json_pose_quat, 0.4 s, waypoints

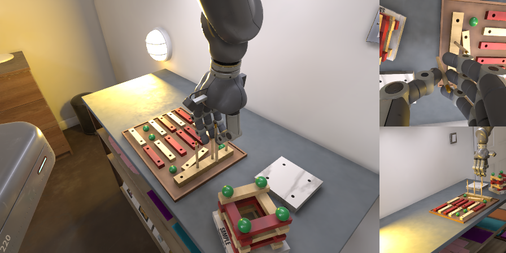R 499 219 178, -5 11 -99, -41 90 12, 4, tips 0 -13 175, 30 8 176, 0 14 179, -30 8 176. Base. Camera 366 -195 531, 12 79 -60, 98 -20 -6
{"arm": {"position": [0.499, 0.219, 0.178], "rotation": [0.013, 0.213, -0.975, -0.057], "gripper": 0.004, "thumb": [0.000, -0.013, 0.175], "index": [0.030, 0.008, 0.176], "middle": [0.000, 0.014, 0.179], "ring": [-0.030, 0.008, 0.176]}, "base": [0.000, 0.000, 0.000]}

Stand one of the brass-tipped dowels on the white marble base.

{"arm": {"position": [0.662, 0.205, 0.166], "rotation": [0.011, 0.218, -0.974, -0.054], "gripper": 0.000, "thumb": [0.000, -0.008, 0.173], "index": [0.030, 0.008, 0.177], "middle": [0.000, 0.007, 0.176], "ring": [-0.030, 0.008, 0.177]}}
